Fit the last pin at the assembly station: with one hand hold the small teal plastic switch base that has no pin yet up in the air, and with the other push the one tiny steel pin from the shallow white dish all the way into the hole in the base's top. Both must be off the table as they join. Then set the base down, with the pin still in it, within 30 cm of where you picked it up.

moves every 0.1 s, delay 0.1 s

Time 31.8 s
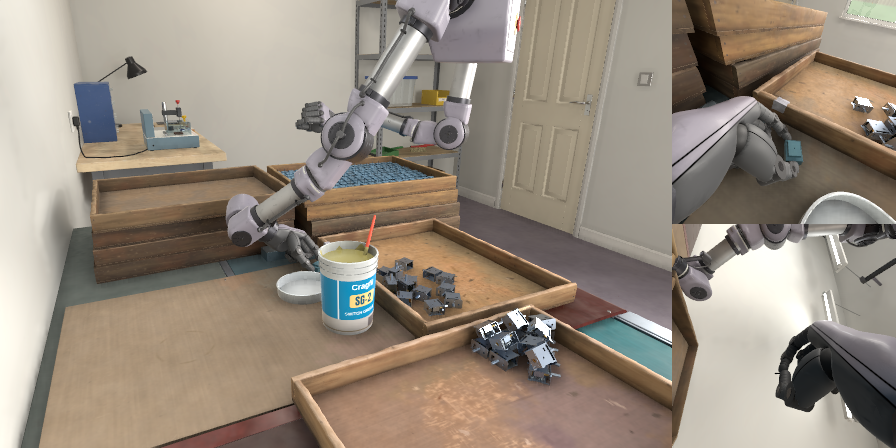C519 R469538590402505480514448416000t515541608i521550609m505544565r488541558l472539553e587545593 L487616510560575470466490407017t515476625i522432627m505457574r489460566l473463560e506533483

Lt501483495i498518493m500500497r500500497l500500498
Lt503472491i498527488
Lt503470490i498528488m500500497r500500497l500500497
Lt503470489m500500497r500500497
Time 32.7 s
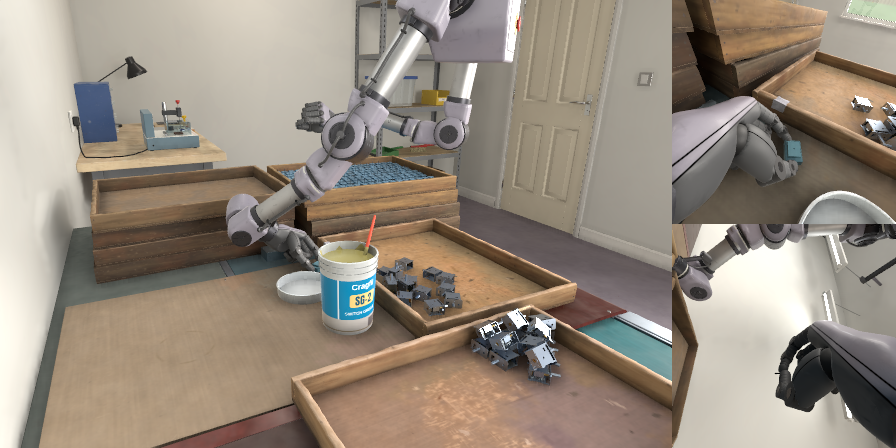C519 R469538590402505480514448416000t515541608i521550609m505544565r488541558l472539553e587545593 L487616510560574470466489407014t515475624i522435625m505456567r489460559l473463555e507533483

L500497501
L500492501
L500486500t504478493i498521492m500499498r500499499l500499498
L498480502500498500500t505487497i499513496m500499498
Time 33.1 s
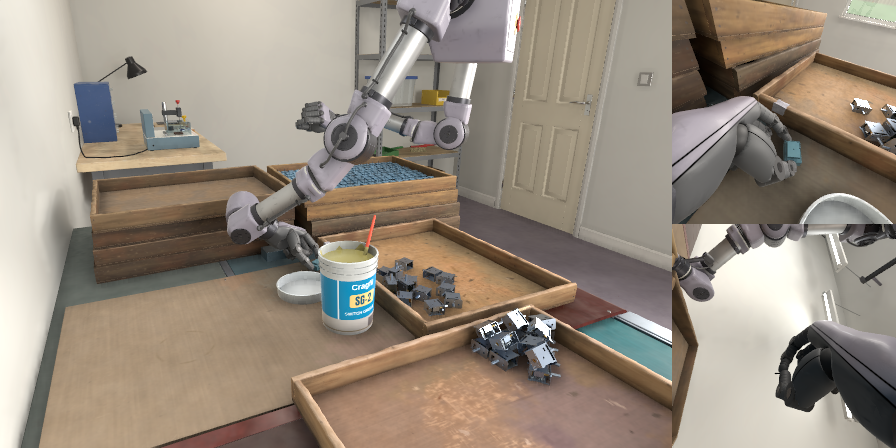C519 R469538590402505480514448416000t515541608i521550609m505544565r488541558l472539553e587545593 L487613510559575470466489407014t513474624i522435625m505456564r488459557l473461553e509535481

L496473505500497500500r500499499
L493467510500495500500t505485496i499515495r500499499l500499499
L492462513500493500500t503481495i498518494
L491458516500492500500t503478494i498520493
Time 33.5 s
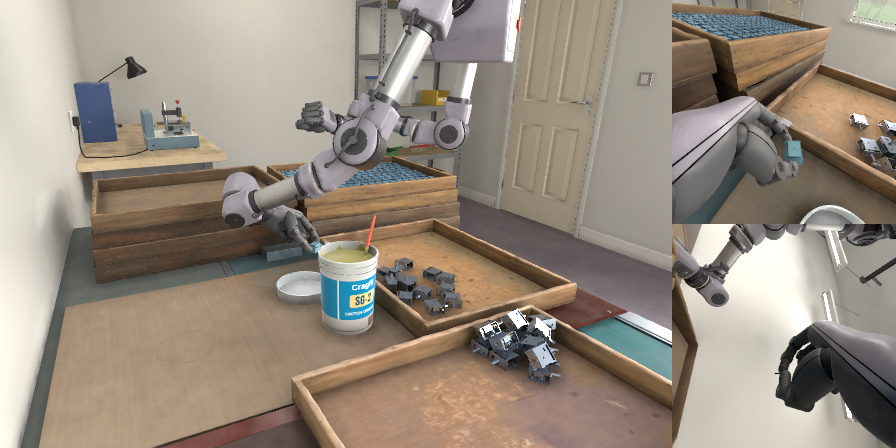C519 R469538590402505480515448416000t515541608i521550609m505544565r488541558l472539553e587545593 L484599514561575474473489404015t515475624i522434625m505455563r488457555l472460551e513536476

R500500499500501500500 L491458517500492500500t503475492i498523491
L491459520500492499500t505473491i498526489
L491459523500492499500t506470490i498528488
R499500501 L490463526500492499500
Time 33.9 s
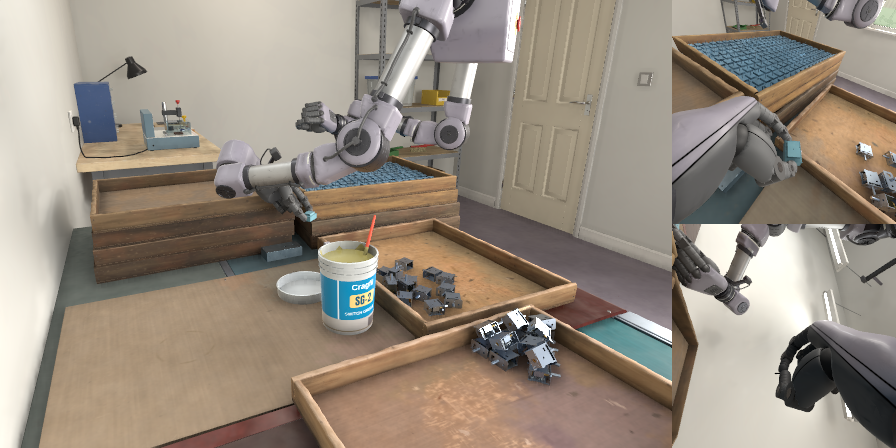C519 R469538590402505481514448416000t515541608i521550609m505544565r488541558l472539553e587545592 L480582522563575481484488402014t513475624i522435625m505455563r488457555l472460551e514536475

L489466529500491500500t506474492i498525490
L489469533500491500500t505477493i498523492
L489474537500491499500t505485496i499515495m500499499l500499500
R500500499500501499500 L488478541500491499500t505487497i499513496
